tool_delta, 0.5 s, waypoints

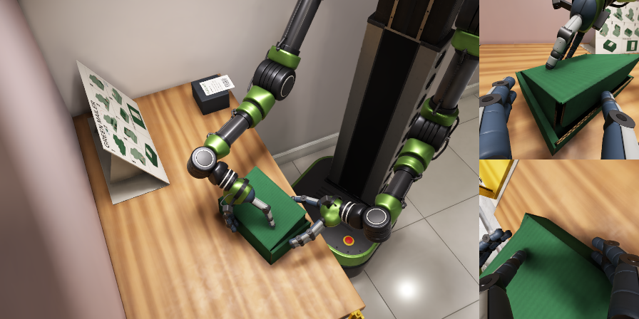R 21 1073 607, 33 86 -38, -89 42 18, 101, tips 0 -60 145, 12 58 147, -12 58 147. L 135 1066 617, -94 35 -4, -5 0 100, 126, tips 0 74 146, 12 -74 146, -12 -74 146. Base. Camera 1158, -1 79 62, 100 1 0

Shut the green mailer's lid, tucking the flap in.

R495505513500500501485t500504501i500500500m500497500 L495508493501500500500t500497501
